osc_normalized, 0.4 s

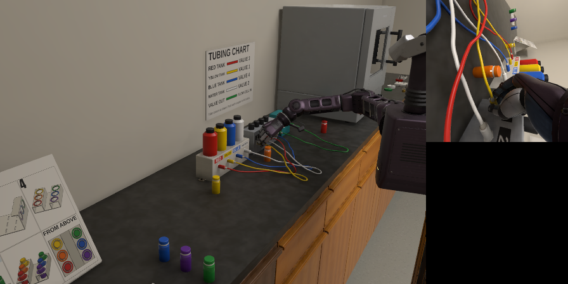R 551 -358 54, 59 -13 -80, 26 97 3, 7, tips 13 30 104, 20 49 106, 5 50 105, -8 34 50, -18 33 45. Base. Camera 231 1223 653, 30 -89 -35, -95 -33 1

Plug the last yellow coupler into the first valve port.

[0.024, -0.008, -0.005, 0.000, 0.000, 0.000, 1.00, 0.015, 0.106, -0.078, -0.015, -0.065, -0.038, -0.005, -0.051, -0.032, 0.000, 0.006, -0.010, -0.001, 0.006, -0.003, 0.000, 0.000, 0.000]
